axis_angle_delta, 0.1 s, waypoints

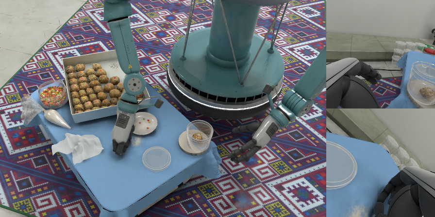R 515 -245 -4, 2 -3 -100, 99 -12 3, 0, tips 18 38 106, 19 53 108, 6 44 69. L 420 87 39, 3 -75 -66, -100 -4 0, 92, tips 15 7 124, 21 -100 125, 4 -100 125. Camera 1102 39 851, -67 -18 -72, -28 96 2

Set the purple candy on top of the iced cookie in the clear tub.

right position: -0.1 0.0 -0.1; rotation: -0.08 0.42 0.90 0.8; thumb: 0.0 0.2 -0.1; index: 0.0 -0.2 -0.1; middle: 0.0 0.0 0.2
left position: 0.0 0.0 0.0; rotation: 0.46 0.25 -0.85 0.5; gripper: 9.2; thumb: 0.0 0.0 0.0; index: 0.1 0.1 0.0; middle: 0.0 0.0 0.0
